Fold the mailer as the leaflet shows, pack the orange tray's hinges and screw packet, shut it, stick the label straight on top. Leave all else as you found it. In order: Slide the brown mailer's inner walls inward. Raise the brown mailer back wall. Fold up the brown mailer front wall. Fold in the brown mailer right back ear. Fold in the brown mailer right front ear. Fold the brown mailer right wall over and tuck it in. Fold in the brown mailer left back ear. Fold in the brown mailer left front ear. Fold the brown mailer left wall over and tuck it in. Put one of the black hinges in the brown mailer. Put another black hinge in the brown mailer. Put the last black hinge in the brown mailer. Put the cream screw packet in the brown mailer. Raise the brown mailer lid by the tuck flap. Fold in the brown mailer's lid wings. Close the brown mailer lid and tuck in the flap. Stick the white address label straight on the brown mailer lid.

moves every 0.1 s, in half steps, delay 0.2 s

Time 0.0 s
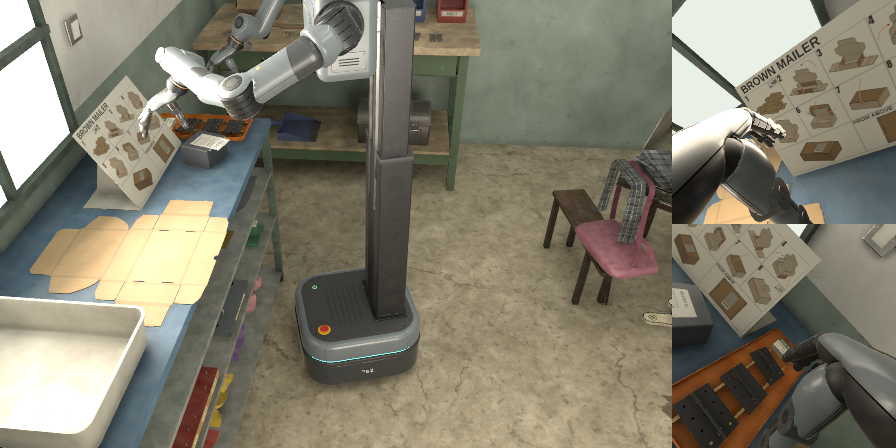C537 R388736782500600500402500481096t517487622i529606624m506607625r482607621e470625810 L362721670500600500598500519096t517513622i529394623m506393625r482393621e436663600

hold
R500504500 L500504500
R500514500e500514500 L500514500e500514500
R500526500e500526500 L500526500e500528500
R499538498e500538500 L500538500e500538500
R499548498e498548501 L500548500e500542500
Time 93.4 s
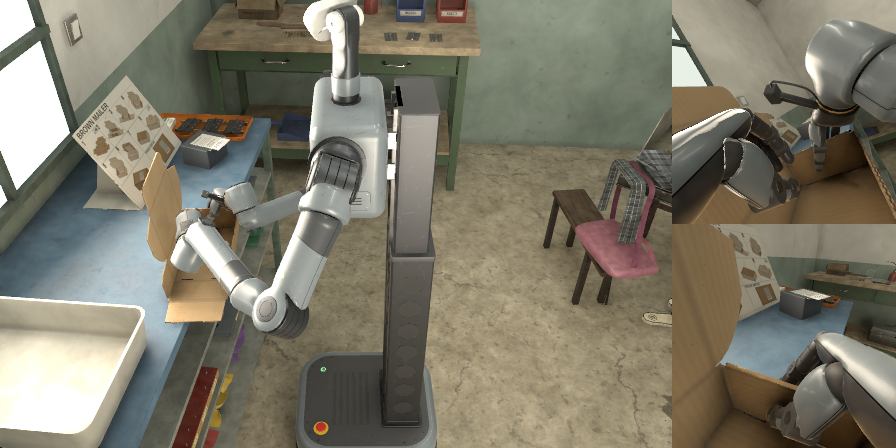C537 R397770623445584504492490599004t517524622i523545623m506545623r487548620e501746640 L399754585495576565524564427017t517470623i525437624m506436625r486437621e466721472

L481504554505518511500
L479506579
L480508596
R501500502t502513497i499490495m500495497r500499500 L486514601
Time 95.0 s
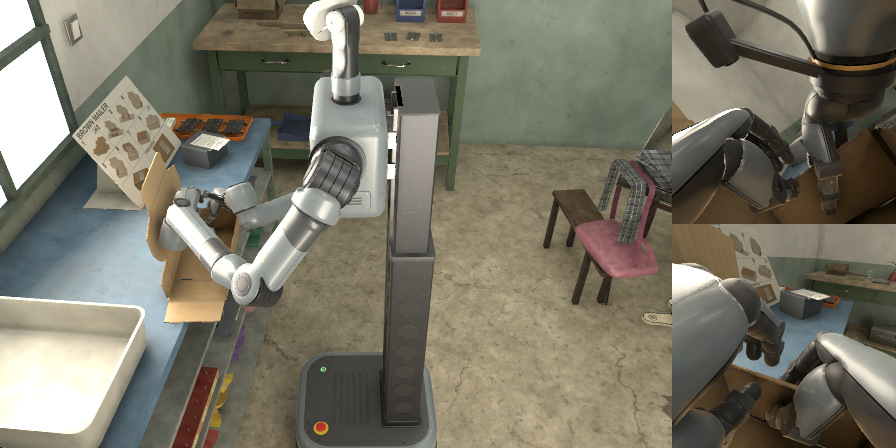C537 R397770623445584504492490599004t517524622i523546623m506545623r487547620e501746640 L392758616498571570502570429017t517470623i525437624m506436625r486437621e450729501

hold
R501500502501502502500 L503508498500486500500
L507514493500474500500
R502498499500500500500 L507508493501482502500
R501498497 L503502498501494502500
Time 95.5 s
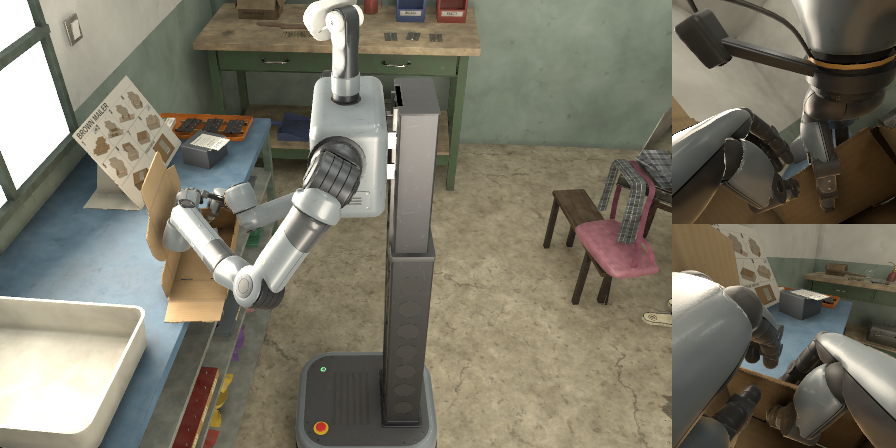C537 R396771623445583505493490599004t518524622i523546623m506545623r487547620e501746640 L392759615493571570507570429017t517470623i525437624m506436625r486437621e451729500

hold
hold
hold
L502504499
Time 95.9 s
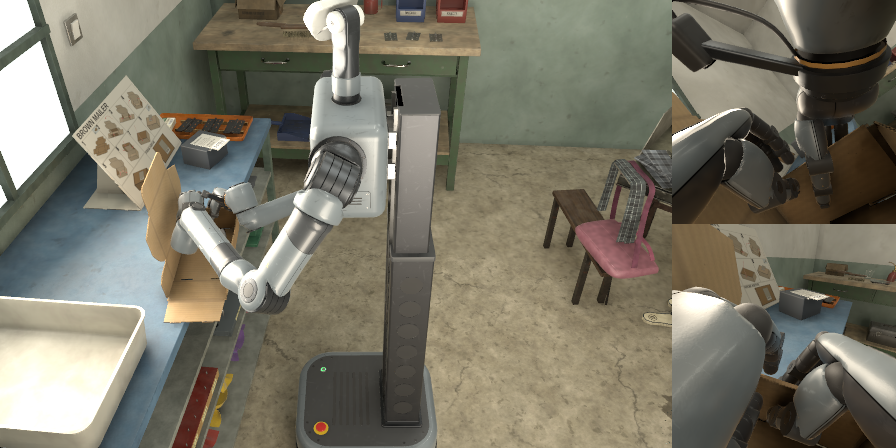C537 R397770623445584505493490599004t518524622i523546623m506545623r487547620e501746640 L392760615489571570511571430017t517470623i525437624m506436625r486437621e454730497

L502508499
L500510500
L500512500
L500512500
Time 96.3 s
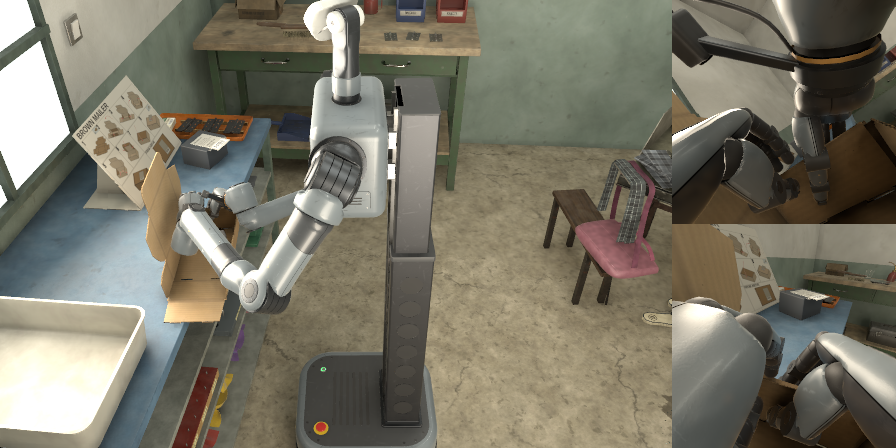C537 R397770623445583505493490599004t518524622i523546623m506545623r487547620e501746640 L392761615489571570511571430017t517470623i525437624m506436625r486437621e455731498

L500510500
R500500500 L500500500m500501500
L500498500m500502500
hold
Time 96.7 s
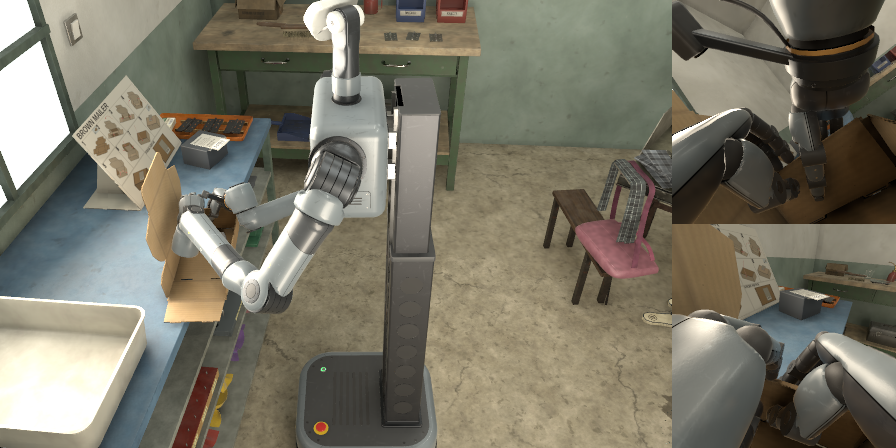C537 R397770623445583505493490599004t518525622i523546623m506545623r487547620e501746640 L392762615489570570511571430018t517470623i525436624m506435625r486437621e455732499

hold
Rt502514497i499491496r500499500 Li500501501
hold
L500500500m500502499
L500496500
L500492500i500501499
L501492497m500501500
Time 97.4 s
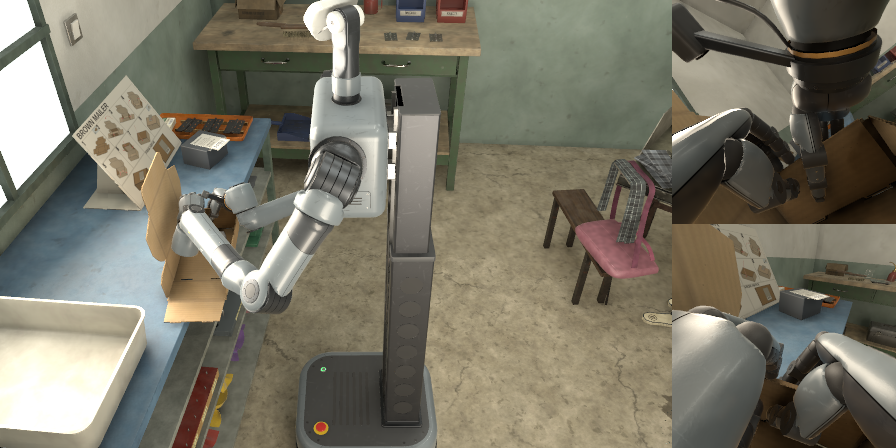C537 R397770622445583505493490599004t518525622i523546623m506545623r488546620e501746640 L392762615489571570511571430017t517470623i525437625m506436625r486437621e455731498

L501496494i500499499m500499500
L499498496i500499500
hold
hold
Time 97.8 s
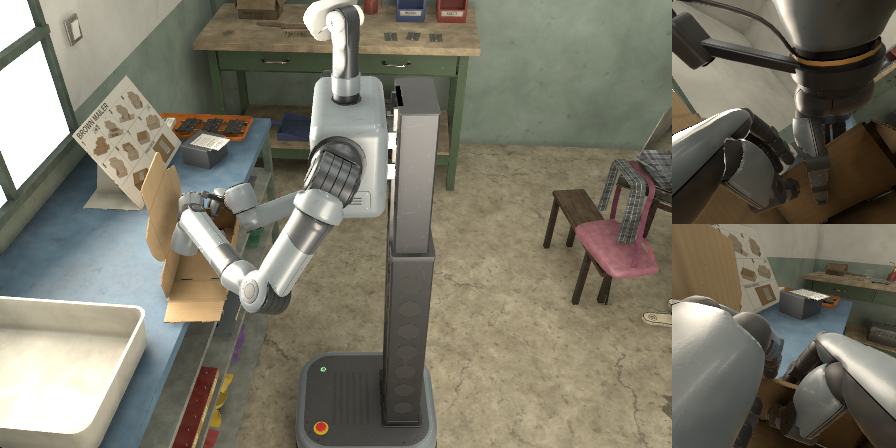C537 R397770623445583505493490599004t518525622i523546623m506545623r488546620e501746640 L392761614489571570511571430016t517470623i525438624m506438624r486437621e455731497

hold
hold
hold
L502500499
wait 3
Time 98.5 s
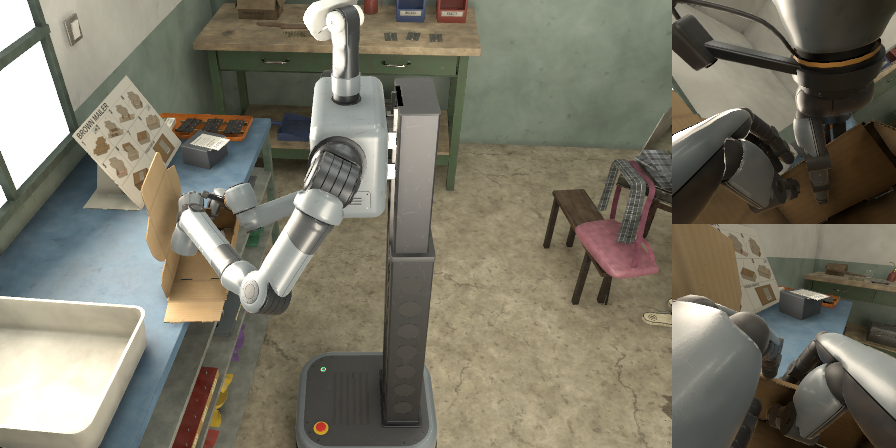C537 R397770623445583505493490599004t518525622i523546623m506545623r488546620e501746640 L392760614489571570511571430017t517470623i525437625m506437624r486437621e455731497

L500502500
L500508500
L500512500
L500512500
L500514500m500500501
L500518500m500500501
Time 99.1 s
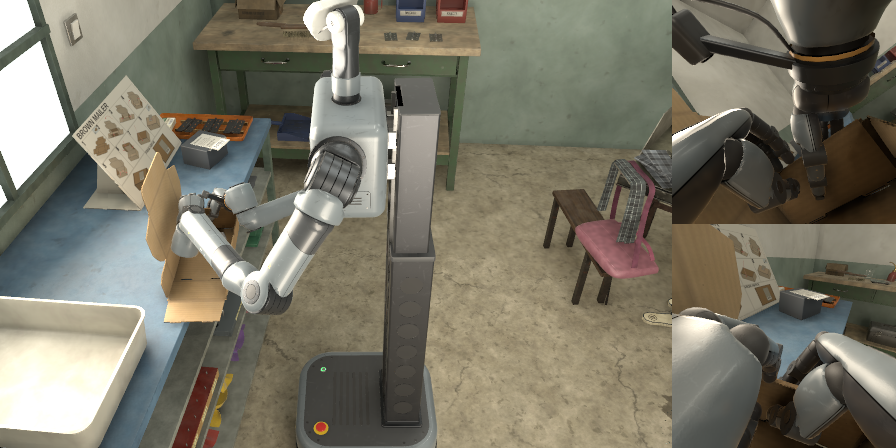C537 R397770623445583505493490599004t518525622i523546623m506545623r488546620e501746640 L392762614489571570511571430017t517470623i525437625m506437624r486437621e456732498

Rt502515496i499489495r500499500 L500524500
Rt502518495i499488494m500493496 L498528501
Rt502520494i499486493m500492495r500498499 L499532503i500503499
Rt502521493i499484492 L498534501m500506500
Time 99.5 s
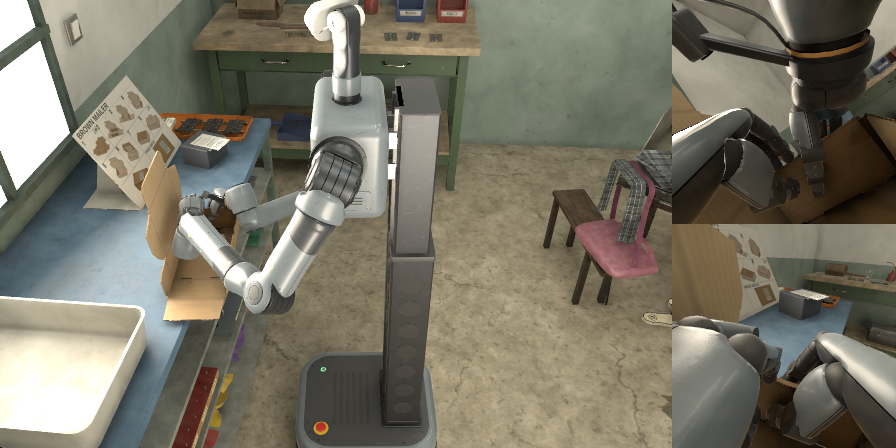C537 R397770623445583505493489599004t518525622i523547624m506545623r488546620e501746640 L393762614489570571510572431019t517470623i525435625m506434625r486437621e457733499

Rt502521493i498482491m500490494r500500499 L498536501i499506499m500509499
L497536499i499508499m500511499
L499538498i499510498m500513498
Ri498483492m500491495 Li499512497m500515497
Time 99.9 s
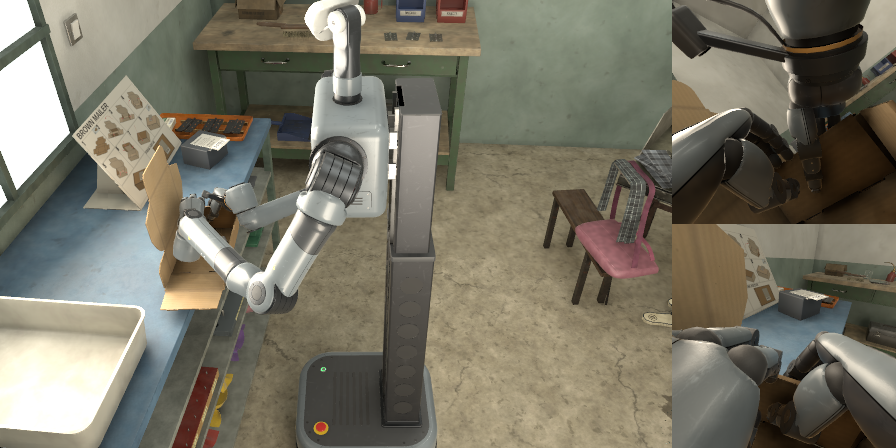C537 R397771623445583505493489599003t518527622i524548624m506546624r488545619e501746640 L393764614488568572510573432024t517470623i525431626m506429626r486437621e458734500

Li499513497m500517497
Li499514497m500519496
Li499515496m500520495
Rt502518495i499487494m500494496 Li499515495m500520494
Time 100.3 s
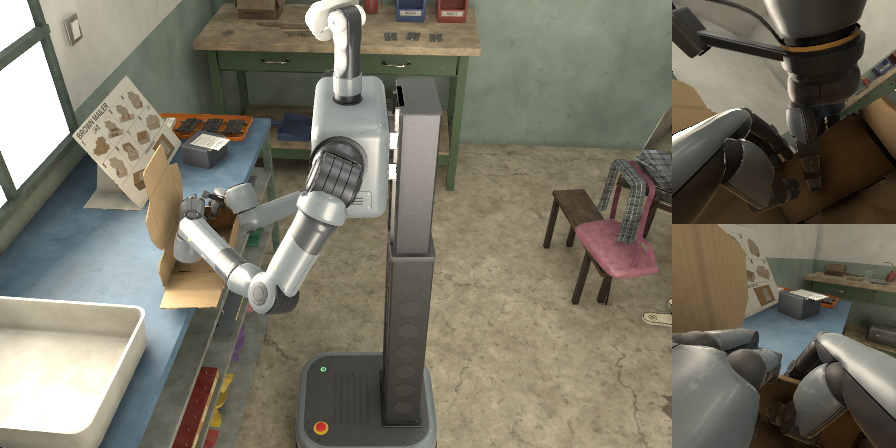C537 R397771623445583505493489599004t518527622i524548624m506546624r488545619e500746640 L393764614488568573509574433023t517470623i525431626m506429626r486437621e458734501

Rt501511497i499491496m500496497r500501501 Li499515495m500521494
Rt501505499i500493497m500498498r500502501 Li499515495m500521493
Rt500502500i500495498m500498499
Rt500499500m500498499 Li499515495m500520493
